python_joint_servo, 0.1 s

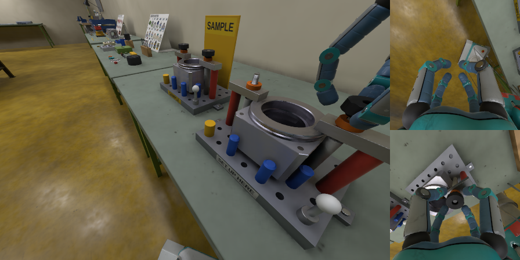R joints 83 43 -67 127 91 -93 -51, 317 -103 968, 0 0 -100, -88 48 0, 43, tips 0 -28 123, 28 0 123, 0 28 123, -28 0 123. L joints 67 111 -46 120 -64 97 4, 313 444 1109, 1 0 -100, 88 -47 0, 24, tips 0 19 123, 19 0 123, 0 -19 123, -19 0 124. Torso joints 434. Base. Camera 157 26 1034, 71 23 -66, 31 -95 0
right.servo_j([1.442, 0.751, -1.178, 2.214, 1.597, -1.615, -0.894])
right.gripper.move(0.043)
right.move_thumb(0.000, -0.028, 0.123)
right.move_index(0.028, 0.000, 0.123)
right.move_middle(0.000, 0.028, 0.123)
right.move_ring(-0.028, 0.000, 0.123)
left.servo_j([1.177, 1.931, -0.804, 2.090, -1.111, 1.700, 0.074])
left.gripper.move(0.024)
left.move_thumb(0.000, 0.019, 0.123)
left.move_index(0.019, 0.000, 0.123)
left.move_middle(0.000, -0.019, 0.123)
left.move_ring(-0.019, 0.000, 0.124)
torso.move(0.434)
base.move(0.000, 0.000, 0.000)

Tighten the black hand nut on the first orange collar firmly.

right.servo_j([1.436, 0.749, -1.170, 2.212, 1.599, -1.623, -1.401])
right.move_middle(0.000, 0.029, 0.123)
left.gripper.move(0.025)
left.move_ring(-0.019, 0.000, 0.123)
